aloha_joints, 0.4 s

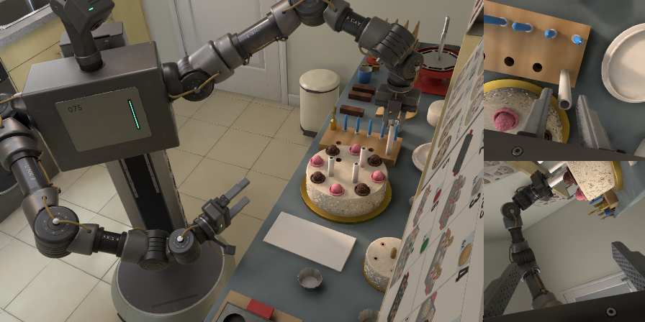R joints 68 -13 -111 65 25 40 -170, 364 320 961, -48 86 18, -36 0 -93, 110. L joints -3 119 -37 73 -59 39 35, 256 794 980, 0 0 -100, 65 76 0, 30. Torso joints 673. Base. Camera 1135 226 1758, -74 10 -66, 22 97 -10
[-0.047, 2.074, -0.646, 1.279, -1.035, 0.674, 0.604, 0.28, 1.194, -0.234, -1.932, 1.142, 0.443, 0.696, -2.965, 1.00, 0.673, 0.000, 0.000, 0.000]

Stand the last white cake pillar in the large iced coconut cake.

[-0.044, 2.045, -0.649, 1.283, -1.021, 0.643, 0.613, 0.28, 1.194, -0.234, -1.932, 1.141, 0.443, 0.696, -2.965, 1.00, 0.673, 0.000, 0.000, 0.000]
